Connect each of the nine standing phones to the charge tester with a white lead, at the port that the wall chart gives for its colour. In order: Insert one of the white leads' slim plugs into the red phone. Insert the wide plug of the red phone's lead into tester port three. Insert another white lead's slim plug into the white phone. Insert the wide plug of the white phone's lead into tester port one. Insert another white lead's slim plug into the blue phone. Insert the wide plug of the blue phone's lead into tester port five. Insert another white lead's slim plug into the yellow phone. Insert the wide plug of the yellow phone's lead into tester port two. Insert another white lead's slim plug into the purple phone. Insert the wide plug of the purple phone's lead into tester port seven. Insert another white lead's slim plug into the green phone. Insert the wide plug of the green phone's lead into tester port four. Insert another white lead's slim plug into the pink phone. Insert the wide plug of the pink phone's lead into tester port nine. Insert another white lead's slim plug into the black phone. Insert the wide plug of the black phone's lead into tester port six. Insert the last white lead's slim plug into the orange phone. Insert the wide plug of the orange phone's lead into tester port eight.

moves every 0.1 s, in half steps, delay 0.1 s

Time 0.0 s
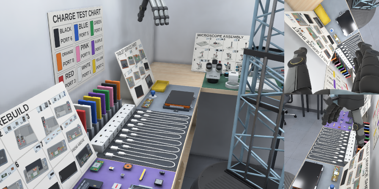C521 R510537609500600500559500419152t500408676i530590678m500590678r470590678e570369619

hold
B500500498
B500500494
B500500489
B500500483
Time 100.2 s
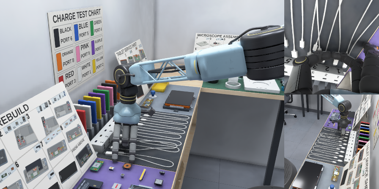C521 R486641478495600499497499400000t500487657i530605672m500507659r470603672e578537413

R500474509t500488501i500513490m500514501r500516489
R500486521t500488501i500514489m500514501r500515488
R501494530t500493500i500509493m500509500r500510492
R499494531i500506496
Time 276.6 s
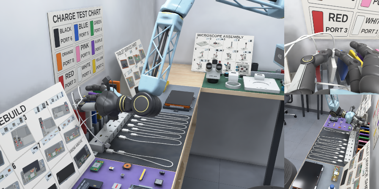C521 R443602489411514543543498590000t500491673i530565678m500514677r470564678e545492500

hold
hold
R502508499
R502512499
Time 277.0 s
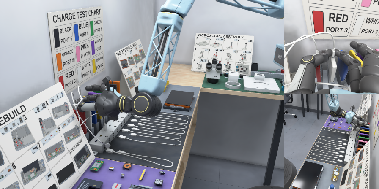C521 R443602489411514543543498590000t500491673i530565678m500515677r470564678e545492500

R502514499
R503516498
R503516498
hold
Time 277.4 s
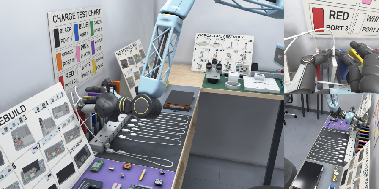C521 R443603488411514543543498590000t500492673i530565678m500515678r470564678e545493500

R504508500
hold
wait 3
R503504498
R503500498
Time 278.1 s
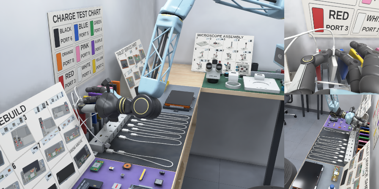C521 R443603488411514543543498590000t500492673i530565678m500515678r470564678e545494500

hold
hold
hold
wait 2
R503496501
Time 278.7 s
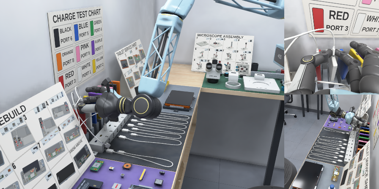C521 R443603488411514543543498590000t500492673i530565678m500515678r470564678e545493500

R503488501
R502474499
R500464500
R500460500
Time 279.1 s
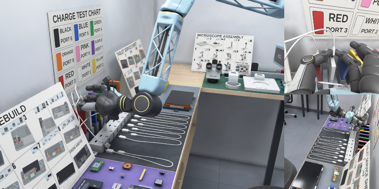C521 R444601488411514543543498590000t500492672i530565678m500516678r470564678e546491500

R503462501500498500500
R523476496501488502500
R547490490502478503500
R570500486499482503500
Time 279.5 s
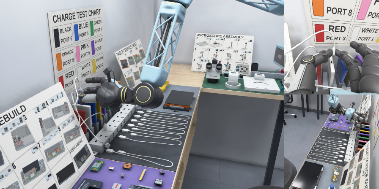C521 R446593488409514540540498592000t500492672i530565678m500516678r470564678e548483502

R578500484500492500500
R562500483507498492500
R540496489514500480500
R525496495517498474500
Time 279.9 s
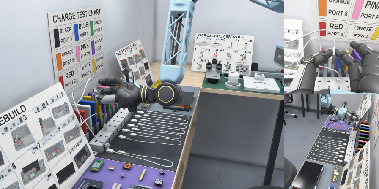C521 R460593485406515532532495595000t500492672i530565678m500516678r470564678e550478502

R520496498518496471500
R516498500520496470500
R516498500520494470500
R516498500520490470500
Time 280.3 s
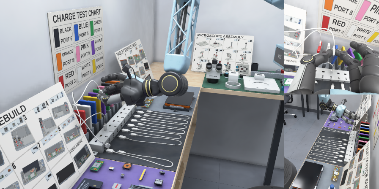C521 R465593484410528533526476593000t500492672i530565678m500516678r470564678e555468500

R517500502520488470500
R518502504520488470500
R516504505519486473500
R517506506519484473500
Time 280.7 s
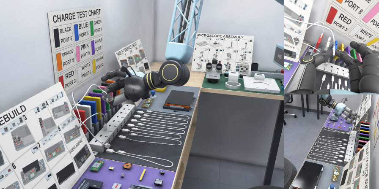C521 R469594484415542531512458590000t500493672i530565678m500516678r470564678e560459499

R517506506520482475500
R518506508519482478500
R517508509519480478500
R515510510519478478500
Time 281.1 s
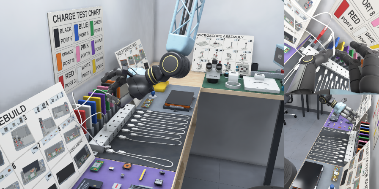C521 R473595485419552527492444583000t500492672i530565678m500516678r470564678e564453498

R515510510520478479500
R516510507520476482500
R514512508519476485500
R508508507510486490500
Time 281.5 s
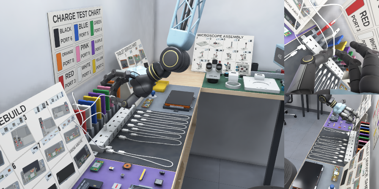C521 R476598487423560523470435570000t500493672i530565678m500516678r470564678e567450497

R504502502502496496500
hold
hold
hold
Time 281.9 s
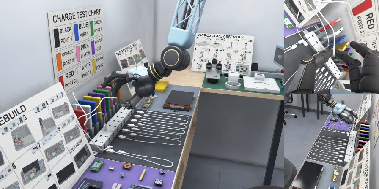C521 R477599488425563521462433564000t500493672i530565678m500516678r470564678e567449497

hold
R505506504508488493500
R510512510516476488500
R513514511521472488500
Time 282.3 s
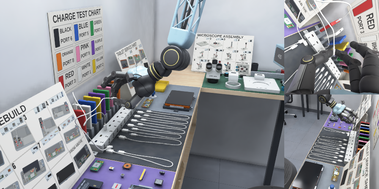C521 R477599488425563520459433562000t500493672i530565678m500516678r470564678e568449497

R513516511519472489500
R512516509519472489500
R512518514520472491500
R510516510518470492500
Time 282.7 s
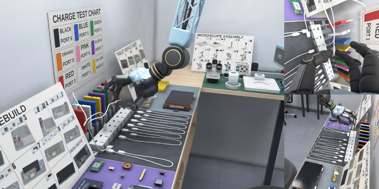C521 R480603490427567514442429541000t500493672i530565678m500516678r470564678e568448497

R510518510517470493500
R509518511518470495500
R508518509519470496500
R507518508518470499500
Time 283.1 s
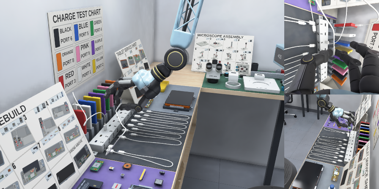C521 R482607492428569507432428516000t500493672i530565678m500516678r470564678e567449499

R508518509518470499500e490514524
R507520512518470499500e489514525
R504520511519468501500e488516520
R503520510517468502500e489516518
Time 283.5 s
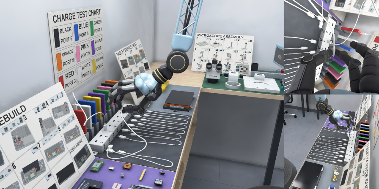C521 R483611494428569501431428490000t500493672i530565678m500516678r470564678e565452503

R503520510515470503500e488518519
R502518508516470505500e488518519
R501520506516468505500e488520519
R501520506516468505500e487522517
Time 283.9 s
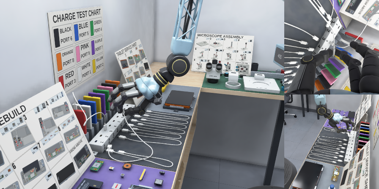C521 R484615496427568493438430465000t500493672i530565678m500516678r470564678e562456506

R500518509515470506500
R500512504509482504500
hold
hold
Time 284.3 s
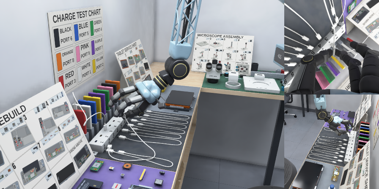C521 R484619497427567485449433447000t500493672i530565678m500516678r470564678e560460509

hold
hold
R507502496499486507500
R513502490500472512500
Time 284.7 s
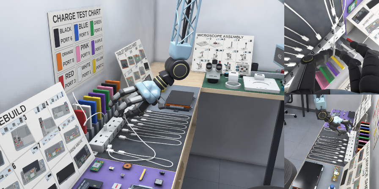C521 R484619497427567485449433446000t500493672i530565678m500516678r470564678e560460509

R516506491500464509500
R514506488500462504500
R513510486503464501500
R511512487505464497500
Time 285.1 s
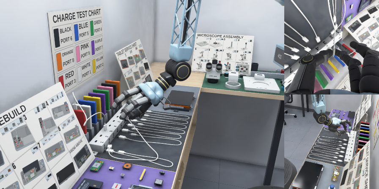C521 R487620494428562469467431436000t500493672i530565678m500516678r470564678e559463518

R510516485507464492500
R507518489509466488500
R505518488514470485500
R504520486520474482500
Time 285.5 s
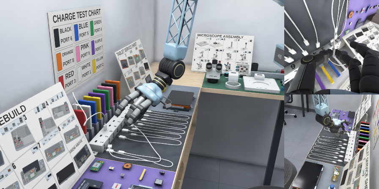C521 R489623491441568456482436426000t500493672i530565678m500516678r470564678e559465524

R503522485523480480500
R499526487524486477500
R498526488524494477500
R499524489524502477500
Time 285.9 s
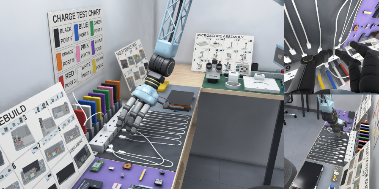C521 R490628488458581460486451414000t500493672i530565678m500516678r470564678e559464521

R500520491521508481500e494502473
R497516495517512486500e493500447
R499514494514514488500
R500512496511520487500e494500396
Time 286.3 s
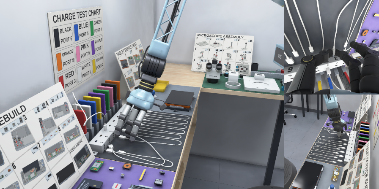C521 R490633487469591474477466409000t500493672i530565678m500516678r470564678e557465515

R502514495509524488500
R501514497508524491500
R499510498506516494500e500508438
R500506500e499506482
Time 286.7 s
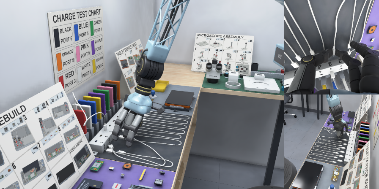C521 R489636486473595485460475412000t500493672i530565678m500516678r470564678e556466493

R502504503e499504498
Re499502498
hold
hold
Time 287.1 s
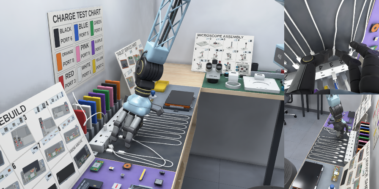C521 R489637486474596486458476413000t500493672i530565678m500516678r470564678e556467491

hold
hold
Rt500487501m500506500
Rt500488500m500508500
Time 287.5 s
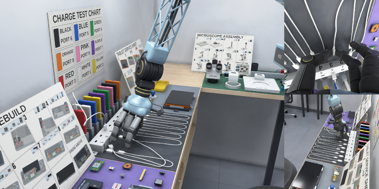C521 R490637486474596487458476413000t500493672i530565678m500516678r470564678e556467491

Rt500489499m500507499
Rt500490500m500505500
Rt500496502m500500501
Rt500498503m500498500
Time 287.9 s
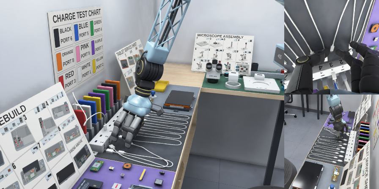C521 R490637486474596487458476413020t500480672i530565678m500523678r470564678e556467491

Rt500500503m500498500
hold
Rm500499500
hold
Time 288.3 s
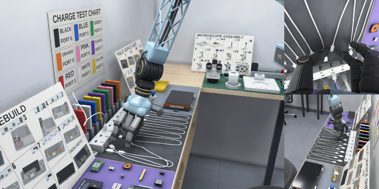C521 R490637486474596487458476413019t500479675i530565678m500521678r470564678e556467491

hold
hold
R500498500
R500494500
R500484500
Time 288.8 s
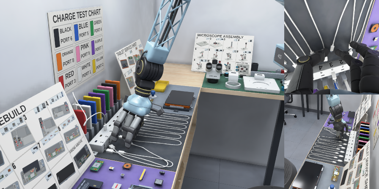C521 R489637486474596487458476413018t500479675i530565678m500520678r470564678e556466491

R500476500
R500468500
R500466500
R501464502
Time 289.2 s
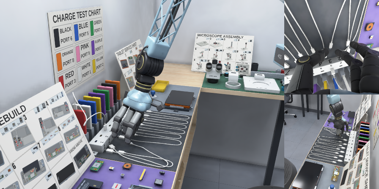C521 R490632486474596486458476413018t500479675i530565678m500520678r470564678e558463488

R500466500
R500480500
hold
R500500500
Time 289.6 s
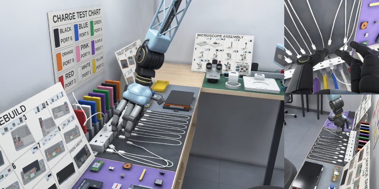C521 R490626486474596486458476413018t500479675i530565678m500520678r470564678e562459484

hold
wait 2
Rt500500501r500501500
Rt500490504i500509500m500510503r500509500
Rt500466508i500524497m500531506r500529496
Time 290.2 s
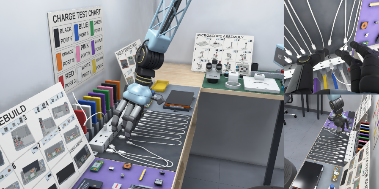C521 R490626486474596486458476413018t500479676i530565678m500520678r470564678e562459484

Rt500445505i500549486m500551505r500545489
Rt500441498i500548482m500553500r500544484
Rt500455493i500532484m500539495r500534482
Rt500476493m500524493
